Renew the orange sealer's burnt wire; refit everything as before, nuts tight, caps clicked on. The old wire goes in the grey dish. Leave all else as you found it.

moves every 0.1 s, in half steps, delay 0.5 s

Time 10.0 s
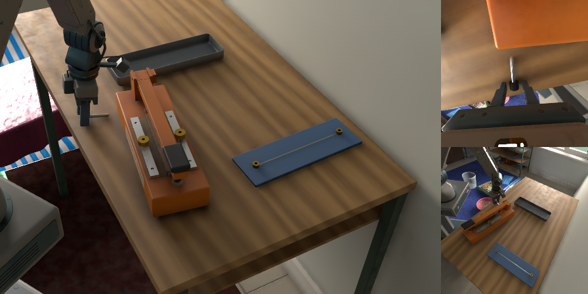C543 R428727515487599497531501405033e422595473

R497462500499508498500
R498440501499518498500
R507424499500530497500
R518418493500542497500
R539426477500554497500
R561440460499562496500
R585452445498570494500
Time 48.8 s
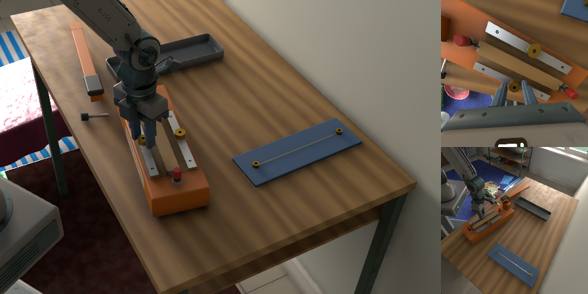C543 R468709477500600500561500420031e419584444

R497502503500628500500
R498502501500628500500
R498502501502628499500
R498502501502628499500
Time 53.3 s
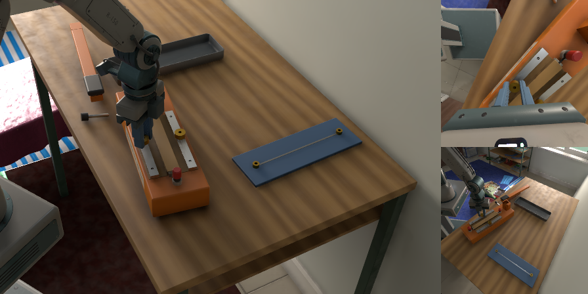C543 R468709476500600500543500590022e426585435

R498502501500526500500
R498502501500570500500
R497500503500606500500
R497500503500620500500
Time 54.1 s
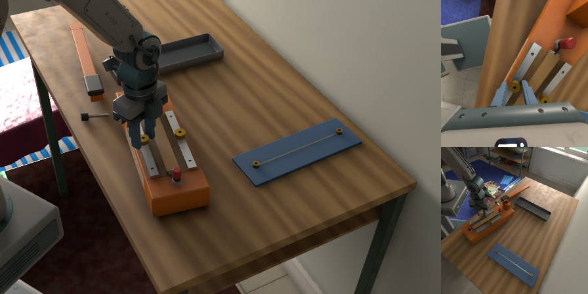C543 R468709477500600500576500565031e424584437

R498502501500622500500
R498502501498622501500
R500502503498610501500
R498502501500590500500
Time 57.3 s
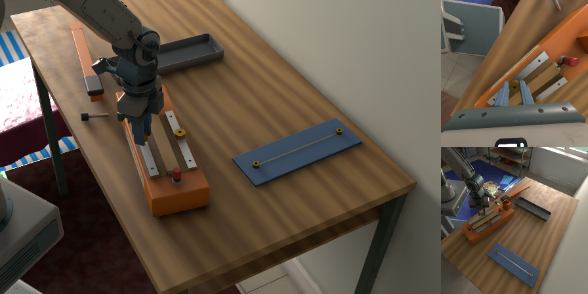C543 R468704477500600500539500592022e423584434

R442530516500588500500
R445532516500590500500
R451538513500592500500
R461546513500592500500
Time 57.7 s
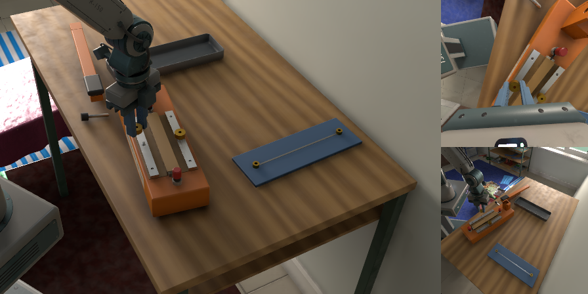C543 R463703478500600500568500573022e416582436

R474554509501584502500
R487558506501574502500
R494556502498558501500
R498550501500542500500
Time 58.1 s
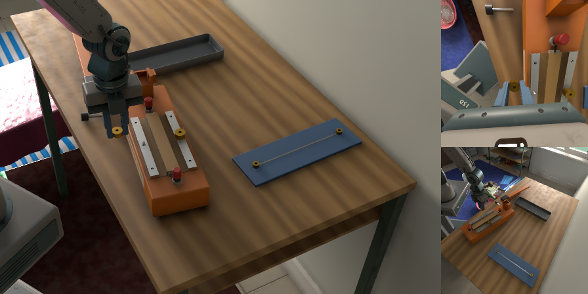C543 R451710481500600500599500512022e414582441

R497538503500526500500
R497530503500514500500
R497522503
R498520501
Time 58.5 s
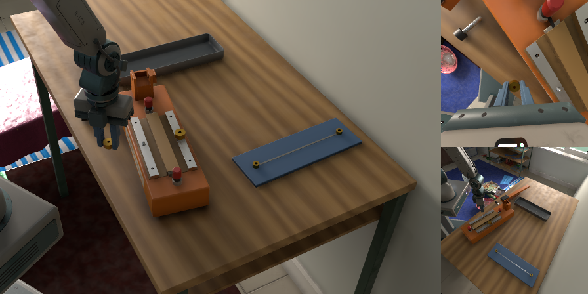C543 R449719482500600500595500468022e420585448

R498512501
hold
hold
R498502501
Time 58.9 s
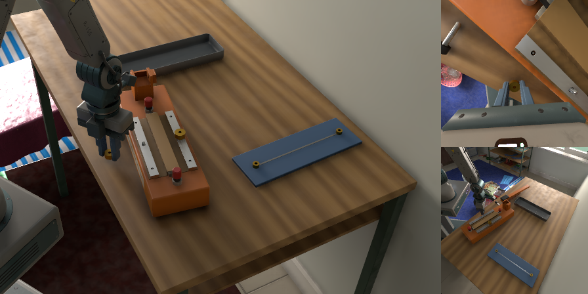C543 R449726482499600500590500457022e424588453

hold
hold
hold
R497504503500500500513
hold
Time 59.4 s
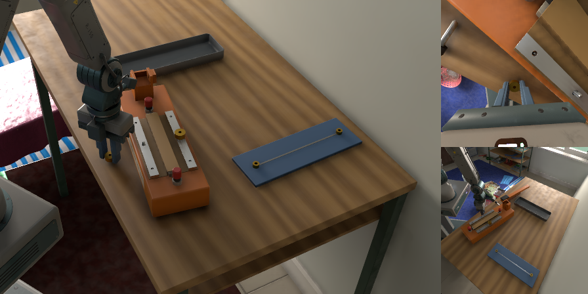C543 R449726482500600500590500457022e425588454

hold
R498502501
hold
hold
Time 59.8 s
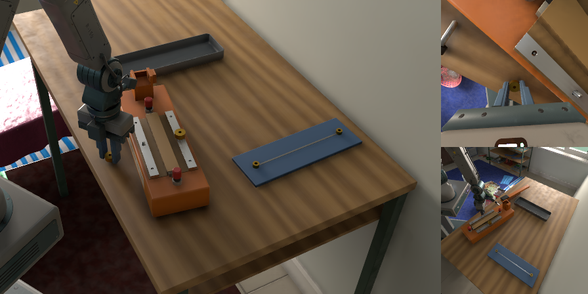C543 R449726482499600500590501457031e425588454

hold
R500494503
R500484503499502498500
R498470501499514498500
R497460503500528500500
R504448502500552500500
R513442502500570500500
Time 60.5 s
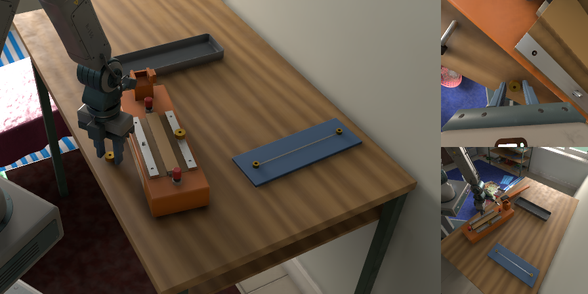C543 R449726482499600500590501457035e425588453

R530446504500586500500
R544458505500594500500
R555466505500598500500
R558472506500596500500
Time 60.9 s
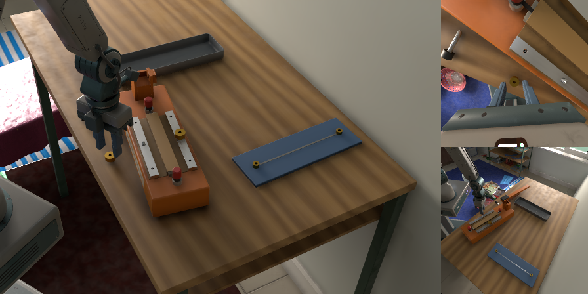C543 R450716481500600500576500435035e417584449

R559474504500596500500
R556476504500598500500
R555474505500598500500
R552472505500598500500
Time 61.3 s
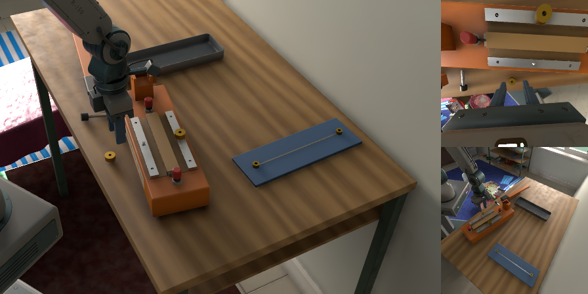C543 R458707482500600500521500402035e412582446

R552470505500598500500
R552470505500596500500
R556472504500592500500
R555476503500586500500
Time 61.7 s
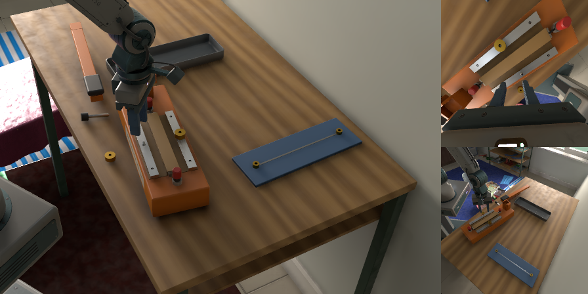C543 R470701482500600500454500411035e414583448

R544490505500578500500e532514515
R530508504499566498500e533516517
R515526503499552498500
R504534502499536498500
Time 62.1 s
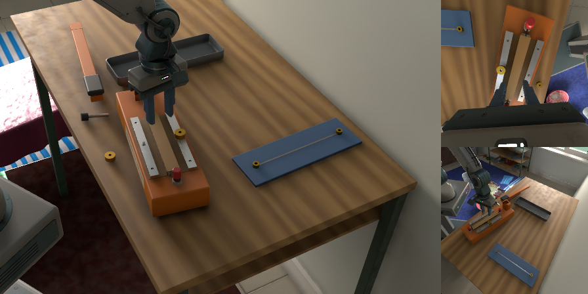C543 R481695483500600500409500458035e416584451

R498532501500520500500
R498524501
R498514501500502500500
hold
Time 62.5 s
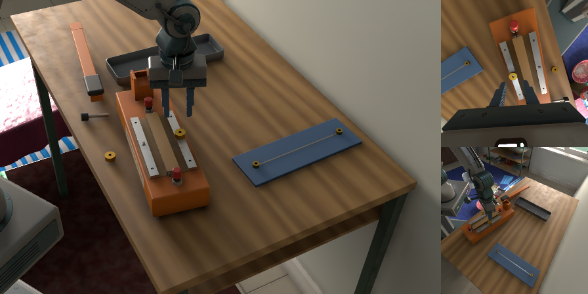C543 R487696483500600500400500497035e420586454

hold
hold
hold
hold
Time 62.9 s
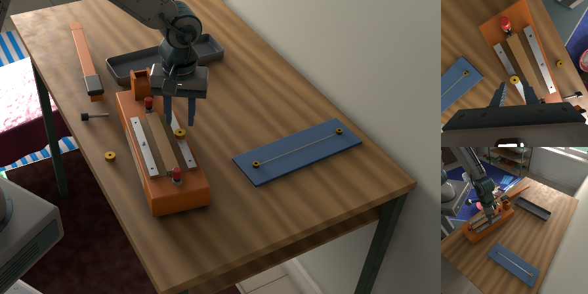C543 R487701483500600500400500506035e422588456

R497502500
hold
R498502501
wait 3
R498512501
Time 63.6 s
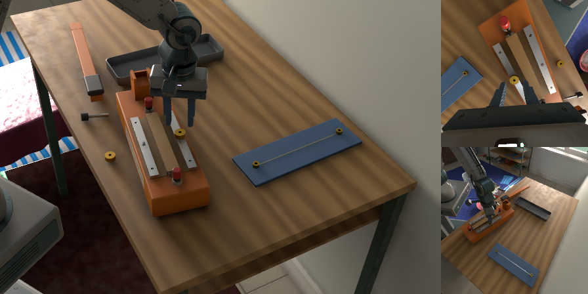C543 R487701483500600500400500506035e422587456

R498522501
R498534501502500499500
R498538501
R498536501
R498526501
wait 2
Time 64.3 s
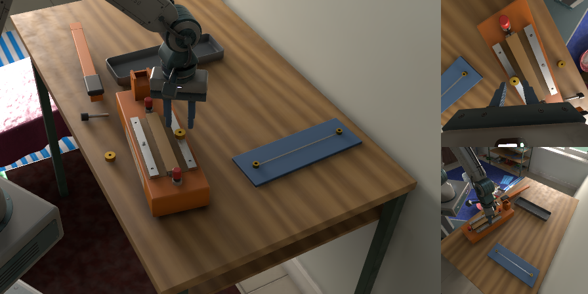C543 R487703483500600500400500506035e423589457

hold
R497502503500500500465
hold
hold
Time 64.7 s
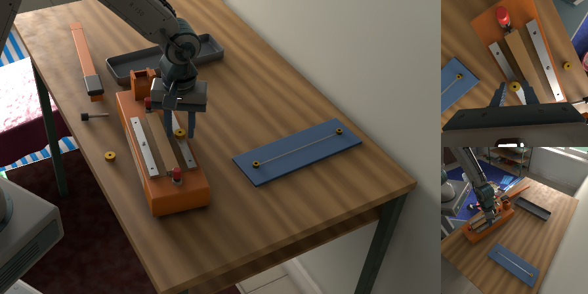C543 R487709483500600501400500506035e426590459

R498502501
hold
hold
R498502501499456498500
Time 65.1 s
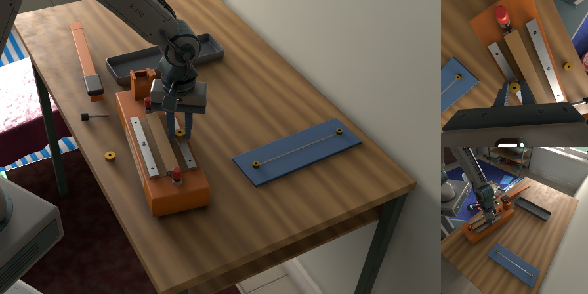C543 R487709483500600501400500506021e426590459

R498502501499410498500
R498502501499384498500
R498502501499382498500
R498502501499382498500
R497500500499384498500
R497500500499384498500e528504468
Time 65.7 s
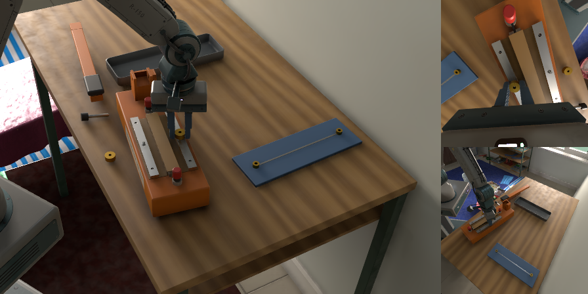C543 R487709483500600501405500468021e427590457

R497500500499382498500
R497500500499382498500
R497500500499382498500
R497500500499384498500
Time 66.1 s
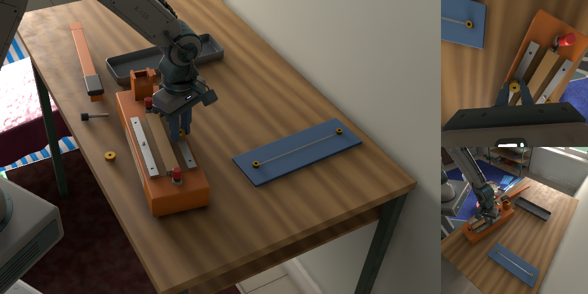C543 R487709483500600501450500413021e430590453

R497500500499384498500
R497500500499382498500
R497500500500382497500e527510464
R497500500500382497500
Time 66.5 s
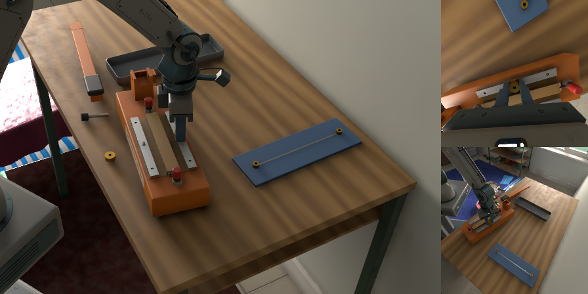C543 R487709483500600500539500408021e433590447

R497498500499384498500
R497498500499384498500
R497498500499382498500
R497498500499382498500e530516458
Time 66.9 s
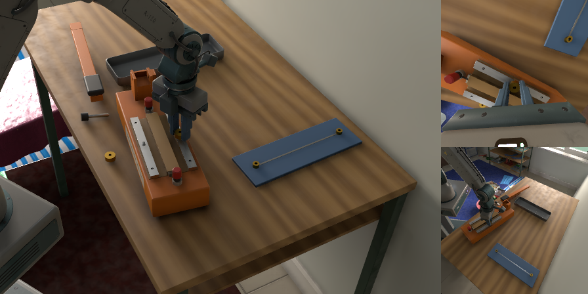C543 R487709483500600500594500466021e436591442

R497498500500386497500
R497498500500404497500
R498498501500426497500
R498498501500458497500
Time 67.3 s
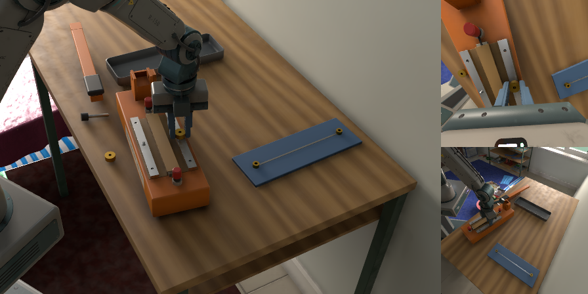C543 R487709483500600500589500546021e440592436

hold
hold
hold
R498498501500500500510
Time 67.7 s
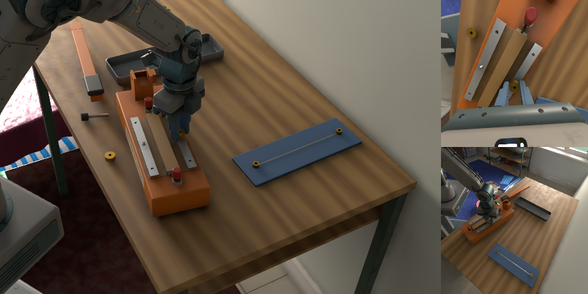C543 R487709483500600500546500589021e444595431

hold
hold
hold
R498504501499528498500
R498506501500574500500
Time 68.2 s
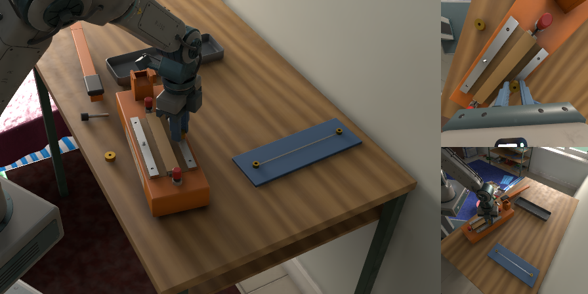C543 R487709483500600500543500590026e444595430

R498506501500612500500
R497504500500626500500
R498502501500628500500
R497502503500628500500e491498521
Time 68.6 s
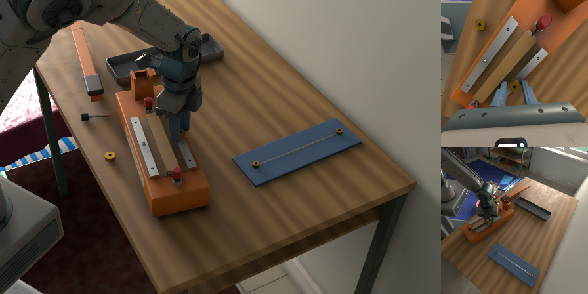C543 R487709483500600500549500587031e443594431

R500502503500628500500
R498502501500626500500
R498500501500626500500
R497502500501628502500
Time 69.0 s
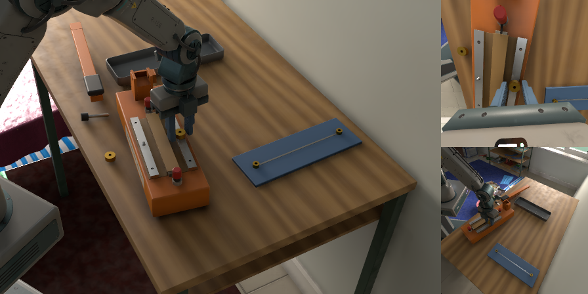C543 R487709483500600500597500524031e439592438

R498502501501628502500
R498502501500628500500
R500502503500626500500
R498502501500628500500
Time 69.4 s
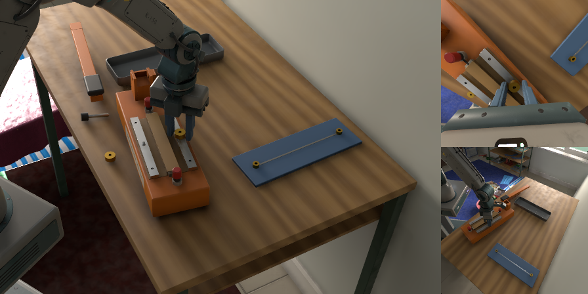C543 R487709483500600500580500440031e435591444

R498502501500628500500e499504520
R497502503500628500500
R498502501500628500500
R498502501500626500500
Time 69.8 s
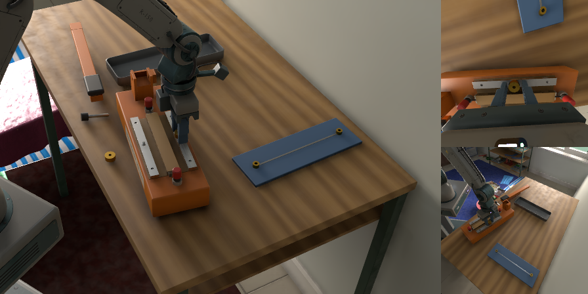C543 R487709483500600500513500401031e431590450

R498502501502626499500
R497502500502628499500
R498502501500616500500
R497502503500594500500
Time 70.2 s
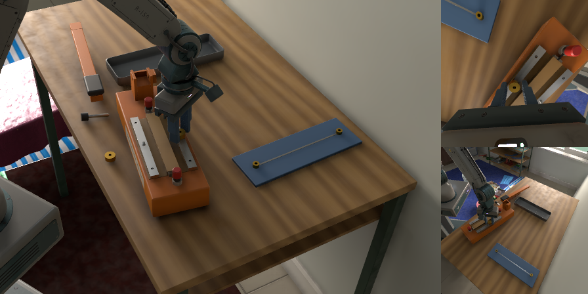C543 R487709483500600500431500427031e428590455

R498502501500562500469e509506508
R498500501500530500500
R500500500
hold
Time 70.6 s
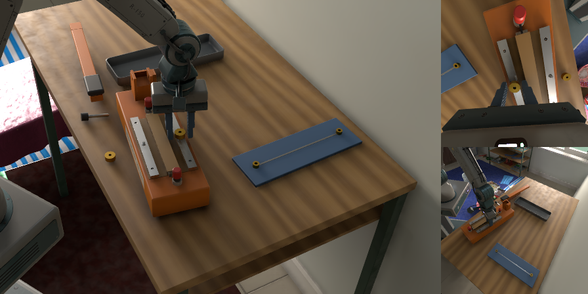C543 R487709483501600500400500508031e425590461

R498500501500472500500
R498500501500424500500
R498500501499388498500
R498500501499374498500
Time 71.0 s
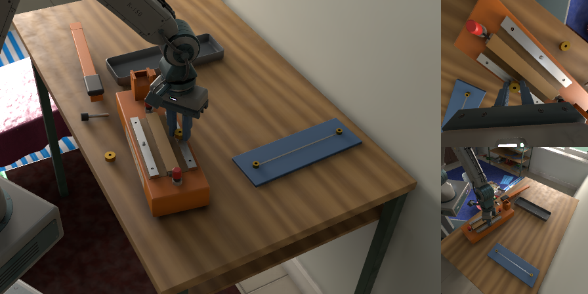C543 R487709483500600500410500544021e424590462

R498500501499372498500
R497500503499372498500
R497500503499372498500
R497500503499372498500
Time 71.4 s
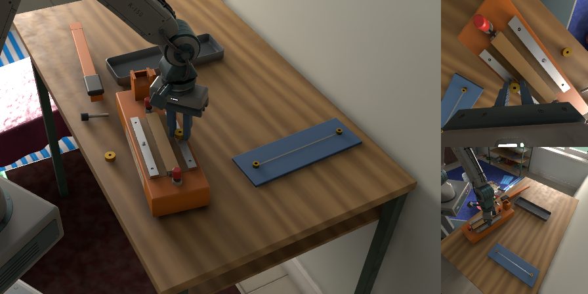C543 R487709483500600500401500512021e426590459

R496500501499372498500e530504464
R496498501499372498500
R496498501499372498500
R496498501499372498500
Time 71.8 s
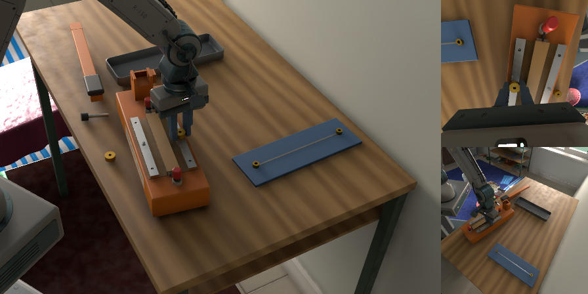C543 R487709483500600500428500431021e429590454

R496498501499374498500
R497498500499374498500
R496498498499372498500
R496498498499372498500
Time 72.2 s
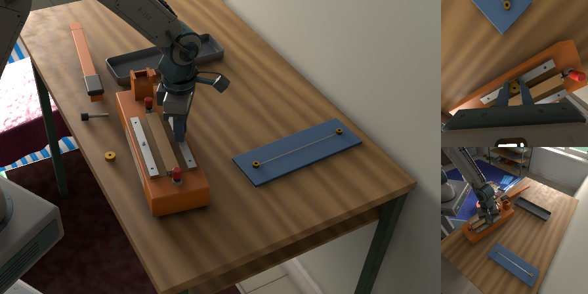C543 R488709483500600500520500402021e432590448

R497498500499372498500
R497498500499372498500e530514458
R497496500497372497500
R497496500499374496500
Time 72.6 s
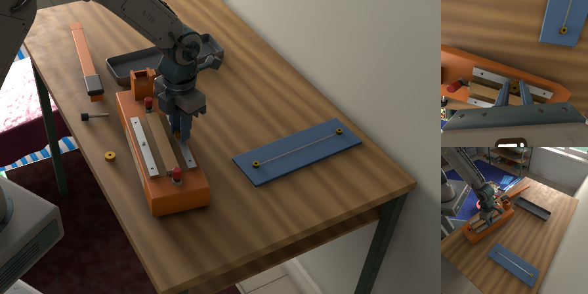C543 R487709483500600501583500444021e436591442

R497496500500386497500
R497496500500406497500
R500496500500436497500
R500496500500470500500
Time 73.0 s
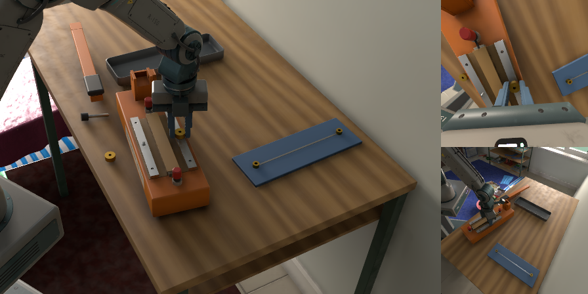C543 R487709483499600500595500530021e440592436

hold
hold
R498502501500500500500
hold
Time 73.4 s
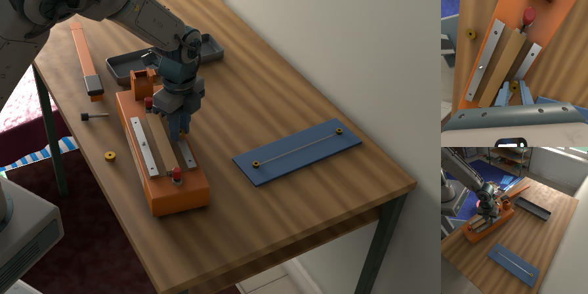C543 R487709483500600500547500589021e443594431

hold
hold
R498502501500500500500
hold
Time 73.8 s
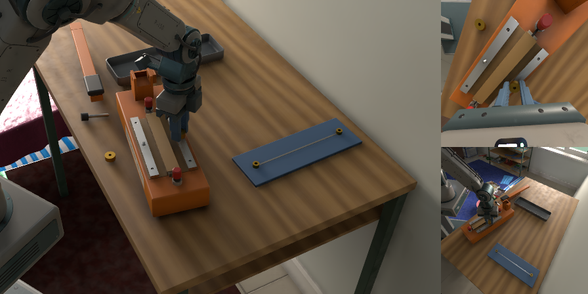C543 R487709483500600500542500591021e444594431

hold
hold
R498502501500500500510
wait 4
R498502501500534500500
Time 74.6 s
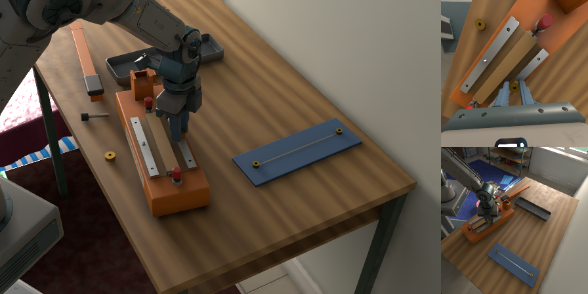C543 R487709483500600500542500591021e444595431

R498500501500582500500
R498500501500616500500
R498502501500626500500
R498502501500626500500
R498502501500626500500
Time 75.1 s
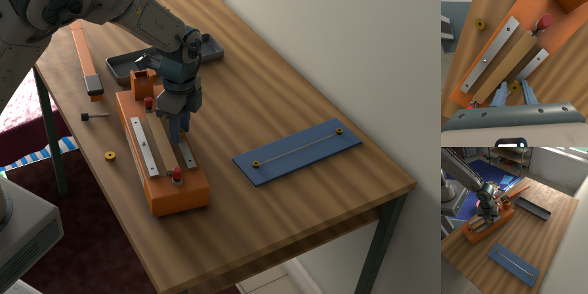C543 R487709483500600500549500587031e443594431

R498500501500628500500
R498502501500628500500e496500520
R498502501500628500500
R498502501501628502500
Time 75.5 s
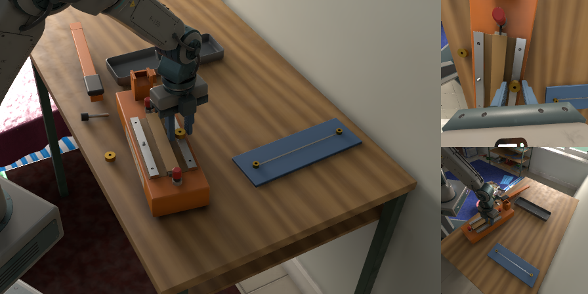C543 R487709483500600500595500532031e438592438

R498502501501628502500
R498502501500626500500
R498502501500626500500
R497502503500628500500
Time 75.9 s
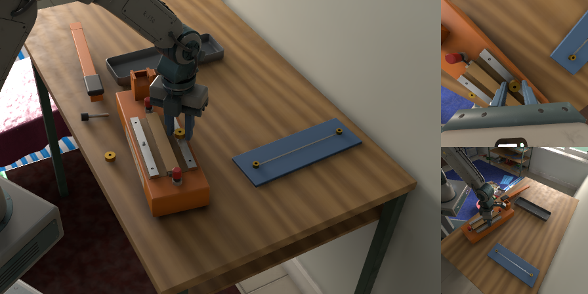C543 R487709483501600500578500438031e435590444

R498502501500628500500
R498502501500628500500
R498502501500628500500e500506518
R498502501500628500500
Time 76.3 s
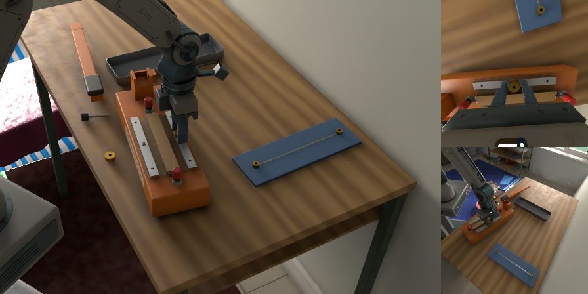C543 R487709483500600500512500401031e431590450

R498502501502626499500
R497502503502626499500
R497502503500614500500
R498502501500592500469
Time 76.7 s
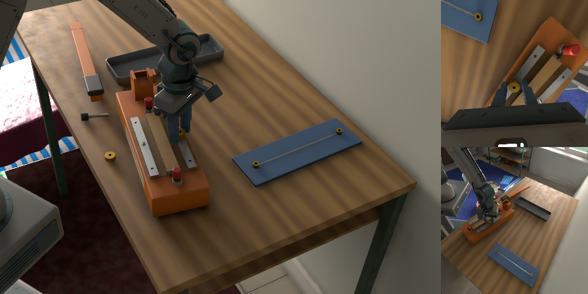C543 R487709483500600500430500429031e428590456

R500502500500558500500
R498502501500526500500
hold
hold
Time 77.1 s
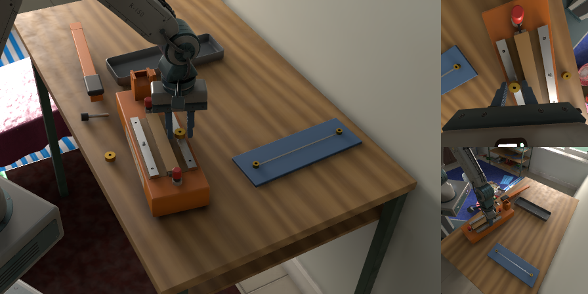C543 R487709483500600500402500518031e425590461

R498500501500468500500
R498500501500422500500
R498500501500386500500
R498500501499374498500
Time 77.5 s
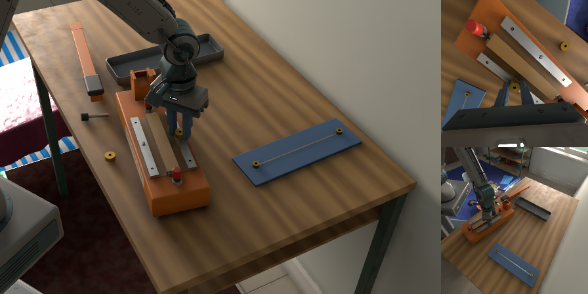C543 R487709483500600500410500543022e424591463

R498500501499372498500
R498500501499372498500
R498500501500372500500e531502463
R497500500500372500500
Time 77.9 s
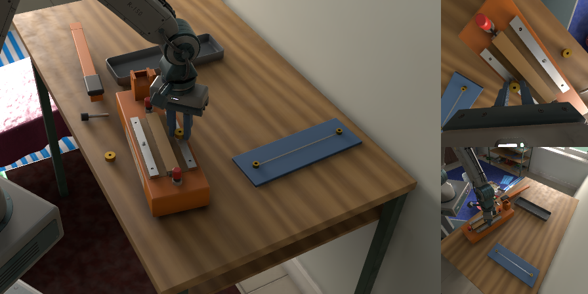C543 R487709483500600500401500511022e425590460

R497500500500372500500
R497500500499372498500
R497498500499372498500
R497498500497374500500
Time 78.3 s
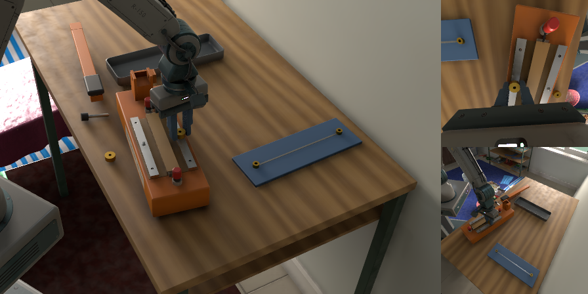C543 R487709483501600500429500429022e429590454

R497498500497374500500
R497498500499372498500
R497498500499372498500e530510461
R497498500499372498500
